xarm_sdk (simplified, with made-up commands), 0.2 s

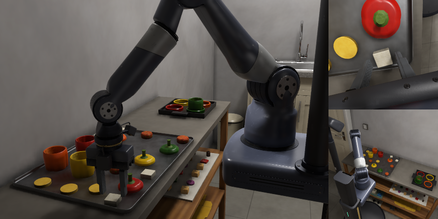R 411 313 40, 0 0 -100, -99 -13 0, 48. Base. Camera -3 917 461, 38 -88 -28, -92 -39 -3
arm.set_servo_cartesian([410.6, 313.4, 40.0, 180.0, 0.0, -82.8])
arm.set_gripper_position(374)
base.move(0.0, 0.0, 0.0)

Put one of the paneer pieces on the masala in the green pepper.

arm.set_servo_cartesian([411.5, 316.4, 31.3, 179.9, -0.1, -82.3])
base.move(-0.1, -0.2, 0.0)
